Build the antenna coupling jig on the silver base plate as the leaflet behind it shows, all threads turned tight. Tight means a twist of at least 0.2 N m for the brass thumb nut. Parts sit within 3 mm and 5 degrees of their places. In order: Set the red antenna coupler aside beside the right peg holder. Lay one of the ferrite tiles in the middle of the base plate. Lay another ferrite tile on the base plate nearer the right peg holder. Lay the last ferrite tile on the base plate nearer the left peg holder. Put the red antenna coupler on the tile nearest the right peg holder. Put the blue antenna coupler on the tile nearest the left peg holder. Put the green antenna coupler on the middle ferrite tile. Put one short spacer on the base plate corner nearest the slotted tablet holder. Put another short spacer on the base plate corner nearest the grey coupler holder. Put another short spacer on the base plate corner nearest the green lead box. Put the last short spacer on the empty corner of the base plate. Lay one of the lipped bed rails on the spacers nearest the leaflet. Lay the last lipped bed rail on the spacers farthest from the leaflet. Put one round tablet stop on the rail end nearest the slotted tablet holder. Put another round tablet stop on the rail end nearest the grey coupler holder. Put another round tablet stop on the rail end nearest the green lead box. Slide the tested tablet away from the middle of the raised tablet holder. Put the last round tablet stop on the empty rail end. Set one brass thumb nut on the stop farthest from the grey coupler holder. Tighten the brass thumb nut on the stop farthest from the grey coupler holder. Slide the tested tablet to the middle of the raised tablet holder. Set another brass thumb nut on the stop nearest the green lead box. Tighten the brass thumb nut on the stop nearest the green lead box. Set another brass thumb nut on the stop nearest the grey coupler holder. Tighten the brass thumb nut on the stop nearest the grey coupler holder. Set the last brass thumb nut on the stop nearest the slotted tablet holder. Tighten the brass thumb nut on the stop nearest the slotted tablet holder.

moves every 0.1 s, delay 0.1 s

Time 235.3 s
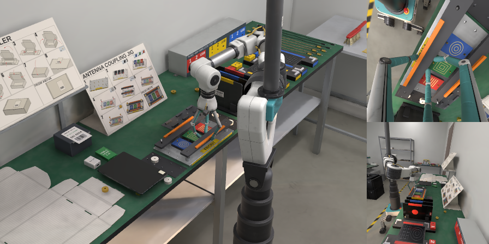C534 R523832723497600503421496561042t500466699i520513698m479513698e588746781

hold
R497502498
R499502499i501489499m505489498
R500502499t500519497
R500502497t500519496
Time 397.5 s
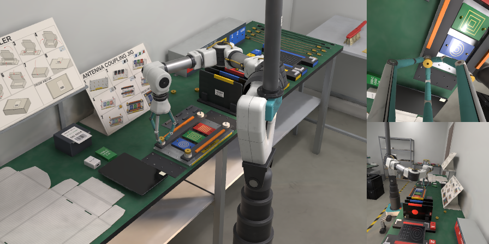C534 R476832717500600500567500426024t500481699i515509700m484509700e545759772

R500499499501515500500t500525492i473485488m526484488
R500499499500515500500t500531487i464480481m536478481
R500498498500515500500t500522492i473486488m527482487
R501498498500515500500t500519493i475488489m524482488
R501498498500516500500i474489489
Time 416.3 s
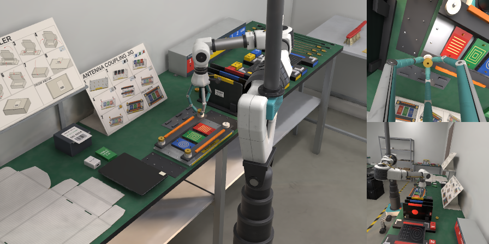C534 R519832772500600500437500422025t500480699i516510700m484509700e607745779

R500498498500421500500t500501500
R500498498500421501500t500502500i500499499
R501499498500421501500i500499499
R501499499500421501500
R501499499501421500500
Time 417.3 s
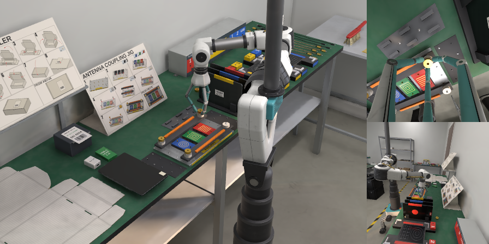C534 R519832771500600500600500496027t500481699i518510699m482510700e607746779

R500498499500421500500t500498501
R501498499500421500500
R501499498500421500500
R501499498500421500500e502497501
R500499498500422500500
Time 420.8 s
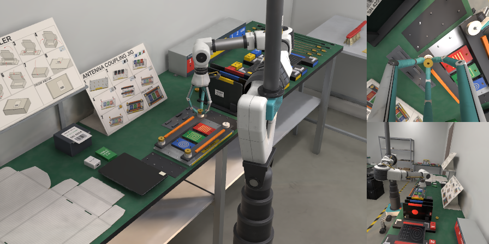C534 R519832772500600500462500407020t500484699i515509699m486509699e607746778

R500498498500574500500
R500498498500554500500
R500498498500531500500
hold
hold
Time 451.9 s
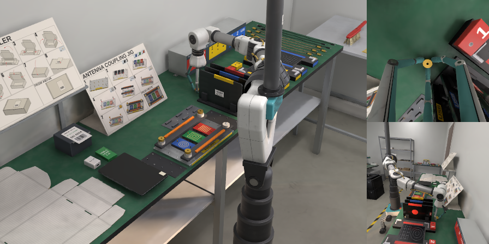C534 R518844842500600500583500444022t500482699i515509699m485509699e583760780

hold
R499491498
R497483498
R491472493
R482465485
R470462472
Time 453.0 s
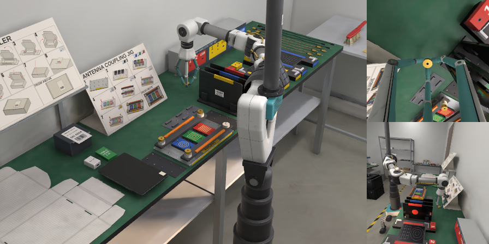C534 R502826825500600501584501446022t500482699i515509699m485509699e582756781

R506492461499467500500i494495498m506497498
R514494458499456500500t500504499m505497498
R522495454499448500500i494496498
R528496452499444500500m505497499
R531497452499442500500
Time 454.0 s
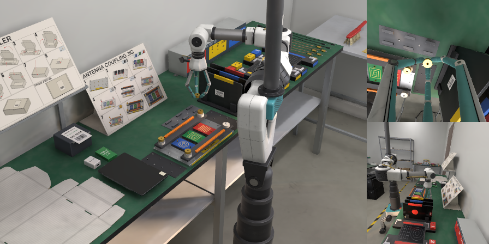C534 R519823790499600500570500572021t500482699i515508699m485509699e609744778

R533498452499441499500
R533498453499441500500
R534498453499441500500e529477488
R534499453499440500500
R533499453499440500500
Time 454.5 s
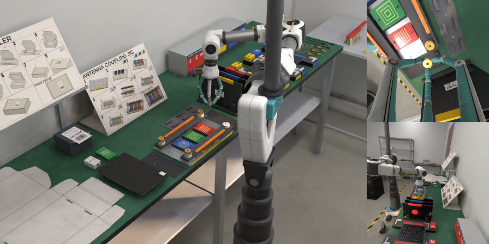C534 R531823772500600500502500600021t500482699i515508699m485509699e619736775

R533500453499441499500
R530502457500447499500
R526504462500453499500
R520505471499463500500
R515506479499472500500t500504499i494496498m505496498
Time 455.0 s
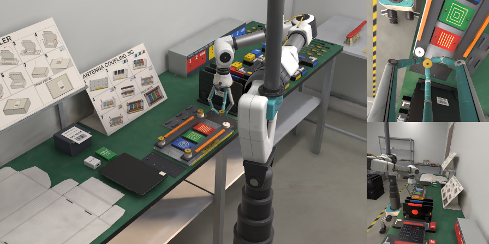C534 R544824753500600501426500567021t500482699i515508699m485509699e628727769

R509506487499482500500
R505506492500489500500
R502505495500494499500
R501504497
hold
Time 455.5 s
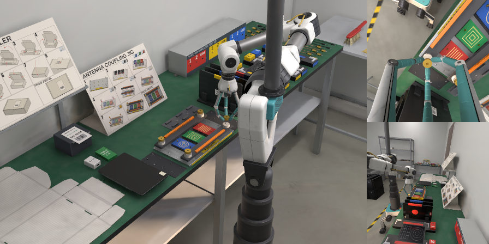C534 R547827749501600500413501549022t500482699i515508699m485508699e629727769

R501501499500500500500
hold
hold
hold
hold
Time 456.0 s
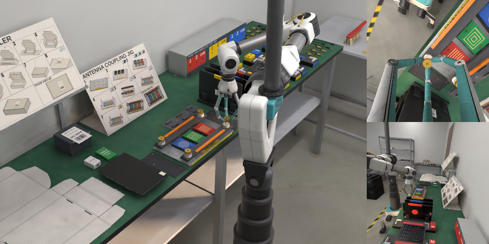C534 R548828749501600500413501549022t500482699i515508699m485508699e629727769

hold
hold
R499499499
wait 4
R500500498
R499502498
R499503498
R499504498
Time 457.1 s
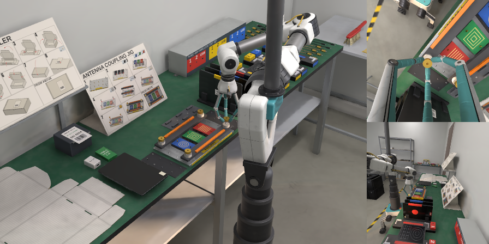C534 R547828749501600500413501549022t500482699i515508699m485508699e628727769

R500504498
R500504498
R500503498i495496499m506497498
R500503498
R500503498
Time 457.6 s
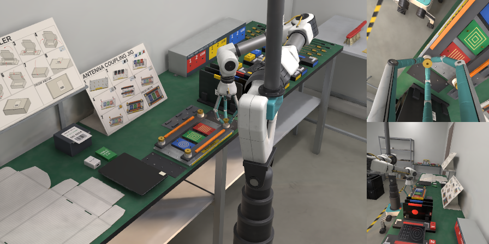C534 R547830749501600500413501549022t500482699i515508699m485508699e627728770

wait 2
Ri495498498
Rt500505499i494498498m508496498
Rt500506498m509495497
R500499499500504500500t500505498m508495497
R500499499500523500500t500506498i493497498m509495497
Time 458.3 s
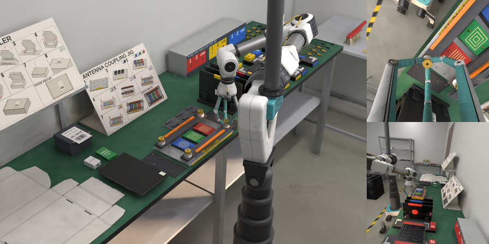C534 R547831749501600500413501549021t500482699i514508699m484509699e627728770

R500499499500545501500m509494497
R501498499501562501500
R501498499501569500500e504499498
R501499499500572500500
R501499499500573500500
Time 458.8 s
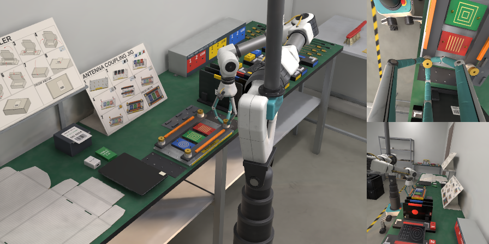C534 R547831749500600500463500593021t500483699i515508700m485509699e628728770

R501499499500573500500i491498497
R501498499500573500500
R501498499500573500500e504501497
R501498498500573500500
R501498498500573500500
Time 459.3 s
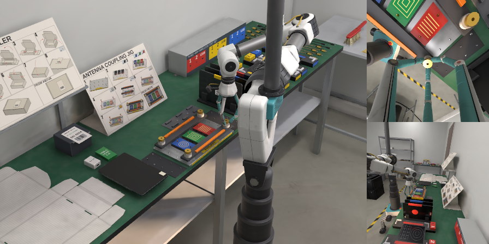C534 R547832749500600500560500580021t500483699i515508700m485509699e628728769

R500498498500573500500i489497497m509492497
R500498498500573500500t500507498i488496496m510491496
R500498498500573500500t500508498i487496496m512491495
R500498498500573500500
R500498498500573500500
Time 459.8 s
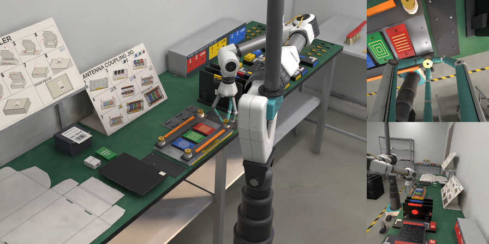C534 R547832749500600500600500500021t500483699i515508699m485509699e628728769

R500498498500573500500i486496496e503503498
R500498498500573500500
R500498498500573500500
R500498498500573500500
R499498498500573500500
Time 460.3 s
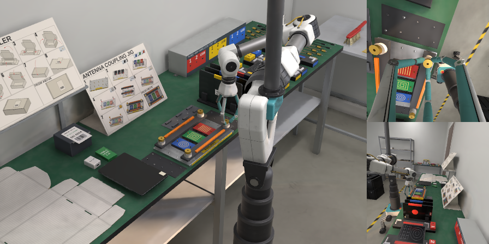C534 R547832749499600500551500414021t500483699i515508700m485509699e629729769

R499498498500573500500
R499498499500573500500
R499498499500573500500
R499498499500573500500
R499498499500565500500t500506499i489497497m509493497
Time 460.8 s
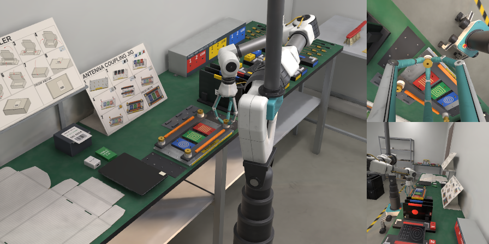C534 R547832749500600500444500417021t500483699i515508700m485509699e628729769

R500498499500526500500t500502499i496499499m503498499e503502498
R500498499500480500500t500499500i501500500m499500500
R500498499500444500500i501501500m499501500
R500498499500427500500t500499500i502501500m499501500
R500499499500423500500t500498500i502501500m498502500
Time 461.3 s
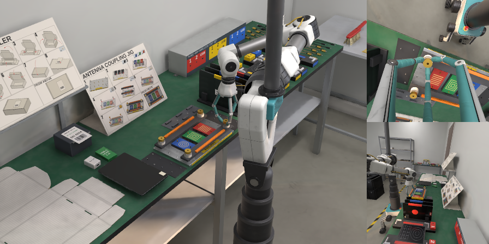C534 R547831749500600500434500425024t500481699i516509700m484509699e629730769

R500499499501422500500
R501499499501421500500t500499500
R500499499500421500500i501501500e503498499
R501499498500421500500
R500499498500422500500t500499500
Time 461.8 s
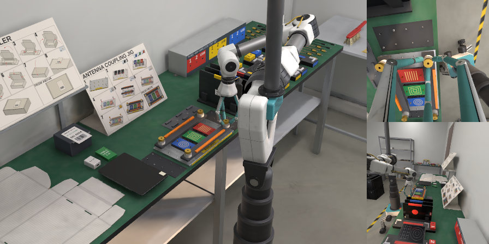C534 R547831749500600500537500407029t500479699i518510700m482511700e628729769

R501499498500421500500
R500499499500421500500
R500499499500421500500e503497499
R500499499500422501500m499500500
R500499498500422501500
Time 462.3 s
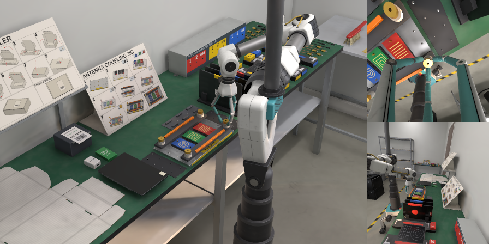C534 R547831749500600500600500492030t500478699i519511700m482511700e628728769

R500499498500421500500
R500498499500421500500e502499499
R500498499500421500500
R501499499500422500500
R500499498500422500500
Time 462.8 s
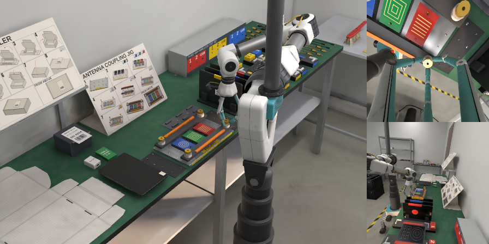C534 R547831749500600500542500591030t500478699i519511700m481511700e628728769

R500499498500421500500
R500499498500421500500
R501499498500421500500e503499498
R500499499500421500500t500502500i496498499m503498500
R500499499500421500500t500504500i495497499m505497500
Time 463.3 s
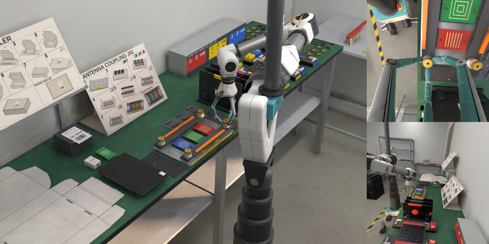C534 R547831749500600500447500585030t500478699i519511700m481511700e628728770

R500498499500430500500t500504500
R500498499500471500500t500501500m502499499
R501499498500518500500t500505498i493495497m507496497
R501499498500556500500t500509497i488491496m511494496
R501499498500572500500e503501498
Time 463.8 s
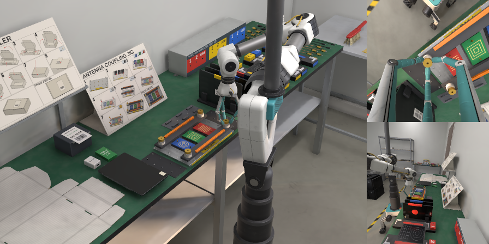C534 R547831749500600500405500533022t500482699i515510699m485509699e628727769

R500499498500577500500t500504499i492495497m505495498
R500499498500578500500
R500499498500579500500t500505499i491494497m506493498
R500499498500579500500i493495497m505494498
R500499498500579500500i492495497
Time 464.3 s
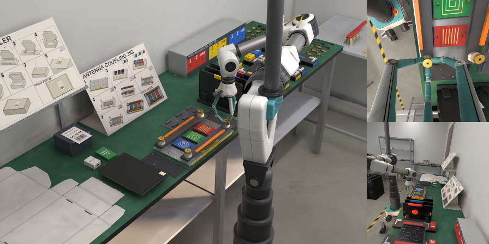C534 R547832749500600500492500600021t500482699i514509699m486509699e628728769

R500499498500579500500t500506498i491494497m507493497
R500498498500579500500t500507497i490493496m508492496e504501498
R500498498500578500500i489492496m509492497
R500498498500578500500t500507498
R500499498501578500500
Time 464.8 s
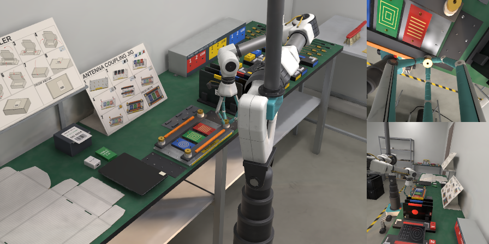C534 R547832749500600499586500552021t500483698i514509699m486509699e628728769

R499499498501579500500
R499499499501579500500
R499498499500579500500
R499498499500579500500e504502498
R499499499500579500500
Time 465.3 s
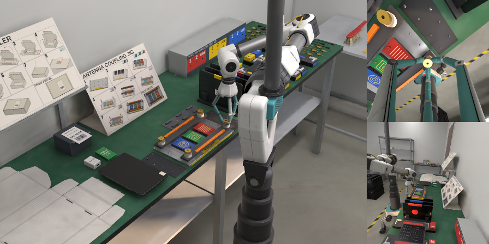C534 R547832749500600500584500446021t500482699i514509699m486509699e628728769

R500499499501579500500m508492497
R500498499501579500500
R500498500501579500500
R500499500500579500500
R500499500500578500500m507491497
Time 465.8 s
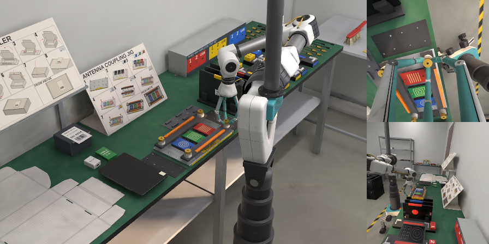C534 R547832749500600500501500400021t500482699i514509699m486509699e628729769

R500499500500578500500e503501499
R501499499500575500500
R501499499500555500500
R501499499
hold
